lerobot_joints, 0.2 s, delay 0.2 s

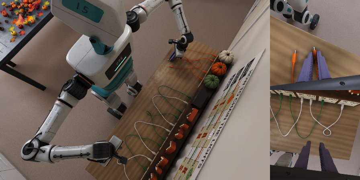R joints 128 80 -115 120 100 -95 39, 370 -371 231, 6 0 -100, 0 -100 0, 26. L joints 94 82 -122 114 93 -70 -118, 287 375 15, -21 -14 -97, -55 84 0, 12. Torso joints 384. Base. Camera 493 -247 1123, -25 22 -94, 82 57 -9
{"right_j1.pos": 127.6, "right_j2.pos": 79.9, "right_j3.pos": -114.8, "right_j4.pos": 119.5, "right_j5.pos": 99.6, "right_j6.pos": -94.9, "right_j7.pos": 39.0, "right_grip.pos": 20, "left_j1.pos": 93.6, "left_j2.pos": 81.9, "left_j3.pos": -122.3, "left_j4.pos": 113.8, "left_j5.pos": 92.6, "left_j6.pos": -70.1, "left_j7.pos": -118.1, "left_grip.pos": 10, "t1.pos": 383.9, "forward.pos": 0.0, "left.pos": 0.0, "turn_left.pos": 0.0}

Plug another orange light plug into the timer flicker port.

{"right_j1.pos": 127.6, "right_j2.pos": 80.0, "right_j3.pos": -114.8, "right_j4.pos": 119.6, "right_j5.pos": 99.6, "right_j6.pos": -95.0, "right_j7.pos": 39.0, "right_grip.pos": 20, "left_j1.pos": 95.0, "left_j2.pos": 83.1, "left_j3.pos": -120.9, "left_j4.pos": 115.0, "left_j5.pos": 93.2, "left_j6.pos": -72.7, "left_j7.pos": -117.3, "left_grip.pos": 0, "t1.pos": 383.9, "forward.pos": 0.1, "left.pos": 0.0, "turn_left.pos": 0.0}
